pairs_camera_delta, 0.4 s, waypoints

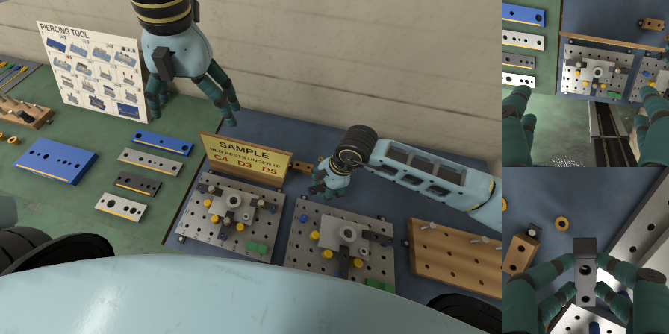R 220 61 618, 0 47 88, 26 85 -46, 17, tips 18 -17 130, 19 17 130, -19 17 130, -19 -17 130. L -95 -102 351, 0 49 87, 99 13 -7, 112, tips 19 66 131, 19 -66 131, -19 -66 131, -19 66 131. Base. Camera 653, 0 -49 -87

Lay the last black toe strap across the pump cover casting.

R: position x=-25 y=+71 z=-44 rotation rx=-0.8 ry=+13.9 rz=+25.0 grip=-15 thumb thumb_x=+0 thumb_y=+20 thumb_z=-9 index index_x=+0 index_y=-31 index_z=-17 middle middle_x=+0 middle_y=-31 middle_z=-17 ring ring_x=+0 ring_y=+31 ring_z=-17 | L: position x=+0 y=+0 z=+0 | base forward=+0 left=+0 turn_left=+0.0
